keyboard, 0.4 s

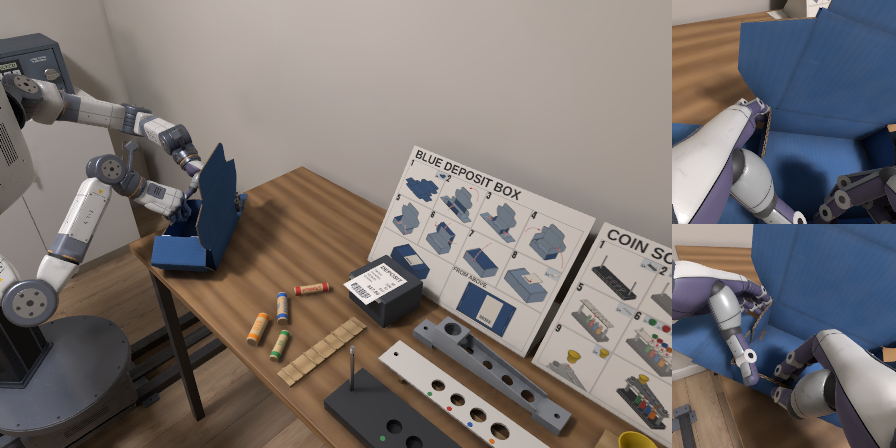R -416 716 1039, 2 94 34, 100 0 -7, 0, tips 15 40 124, 23 51 125, 7 52 124, -10 43 56, -22 41 51. L -349 719 1078, -3 63 -78, -97 -19 -12, 96, tips 15 33 109, 21 -127 110, 4 -127 112, -12 -128 107, -30 -123 86. Base. Camera 1553, 0 58 81, 100 0 0

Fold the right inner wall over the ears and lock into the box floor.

R> d1 r1 L> f7 s2 l6
